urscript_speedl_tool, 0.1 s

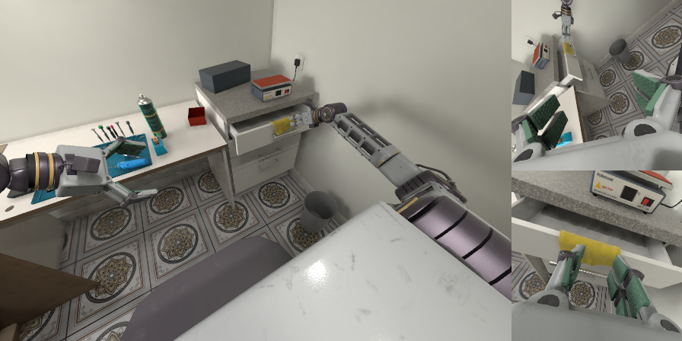R 216 470 799, -41 55 73, 87 -1 50, 50. L -270 312 286, 55 62 57, 36 43 -82, 112. Camera 1340, 0 73 68, 100 0 0

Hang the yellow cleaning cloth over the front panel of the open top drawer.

speedl(in_tool([-0.006, 0.006, -0.178, 0.00, 0.00, 0.00]), a=5) # right
rq_move(141) # right
speedl(in_tool([0.001, -0.001, 0.001, 0.00, 0.00, 0.00]), a=5) # left
rq_move(0) # left
